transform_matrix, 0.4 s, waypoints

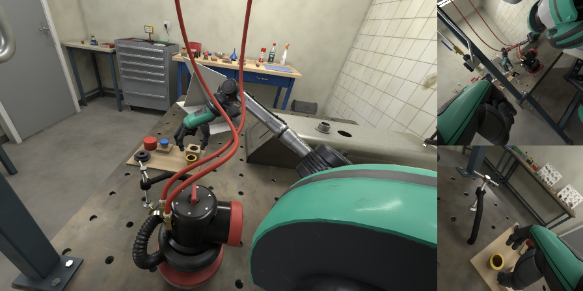R 499 -436 89, 3 6 -100, 60 80 6, 52, tips 15 13 125, 24 81 126, 6 80 125, -10 40 66, -21 39 60. L 346 315 218, 5 -42 -91, -9 90 -42, 0, tips 21 -44 80, 17 -47 124, 6 -44 74, -10 -40 66, -22 -38 60. Base. Head -50 28. Camera 125 -70 444, 49 -68 -55, -76 -64 11
right matrix: -0.801 0.598 0.029 0.499 0.598 0.799 0.058 -0.436 0.012 0.064 -0.998 0.089; gripper: 0.052; thumb: 0.015 0.013 0.125; index: 0.024 0.081 0.126; middle: 0.006 0.080 0.125; ring: -0.010 0.040 0.066; little: -0.021 0.039 0.060
left matrix: -0.994 -0.093 0.052 0.346 -0.107 0.902 -0.417 0.315 -0.008 -0.420 -0.907 0.218; gripper: 0.000; thumb: 0.021 -0.044 0.080; index: 0.017 -0.047 0.124; middle: 0.006 -0.044 0.074; ring: -0.010 -0.040 0.066; little: -0.022 -0.038 0.060
base: 0.000 0.000 0.000
head: -0.872 0.488

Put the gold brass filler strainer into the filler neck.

right matrix: -0.834 0.551 0.013 0.499 0.551 0.834 0.028 -0.430 0.005 0.031 -1.000 0.088; gripper: 0.053; index: 0.024 0.080 0.126; middle: 0.006 0.081 0.125; ring: -0.010 0.041 0.065
left matrix: -0.995 -0.088 0.056 0.346 -0.103 0.902 -0.418 0.315 -0.014 -0.422 -0.906 0.217; index: 0.017 -0.048 0.125; middle: 0.006 -0.043 0.073; little: -0.022 -0.039 0.060
